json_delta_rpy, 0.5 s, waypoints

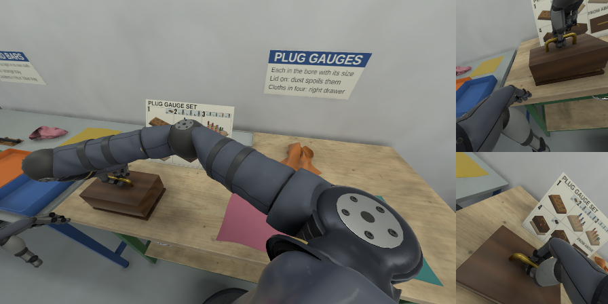R 624 13 1010, -1 0 -100, 60 -80 0, 0, tips 18 44 122, 24 50 126, 5 41 120, -10 43 56, -22 42 51. L 596 234 943, -16 -28 -94, -83 56 -3, 96, tips 15 12 123, 21 -106 124, 4 -106 125, -13 -107 122, -28 -104 102. Base. Head -41 41. Camera 114 -55 1450, 56 -50 -66, -66 -75 0

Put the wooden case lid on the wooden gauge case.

{"right": {"position": {"x": 0.0, "y": 0.0, "z": -8.0}, "rotation": {"roll": -0.3, "pitch": -0.2, "yaw": 0.1}, "thumb": {"thumb_x": 10.1, "thumb_y": 22.7, "thumb_z": -11.9}, "index": {"index_x": -7.0, "index_y": -22.2, "index_z": -11.1}, "middle": {"middle_x": -0.1, "middle_y": -1.2, "middle_z": -2.1}, "ring": {"ring_x": -0.3, "ring_y": -0.6, "ring_z": 0.2}, "little": {"little_x": 0.9, "little_y": -1.3, "little_z": 1.1}}, "left": {"position": {"x": -0.4, "y": 0.1, "z": 0.3}, "rotation": {"roll": -0.4, "pitch": -0.2, "yaw": -0.4}}}
